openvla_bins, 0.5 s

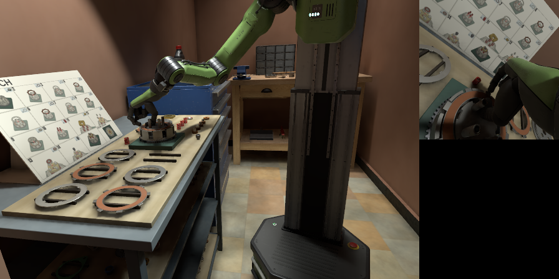R -230 -45 915, -1 92 39, -98 -9 19, 6, tips 18 31 107, 19 60 109, 6 45 63, -10 43 56. Base. Camera 1121, -5 -95 -31

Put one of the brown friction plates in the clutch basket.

128 128 128 128 128 128 32 129 125 128 128 130 128 128 128 128 128 128 128 128 128 128
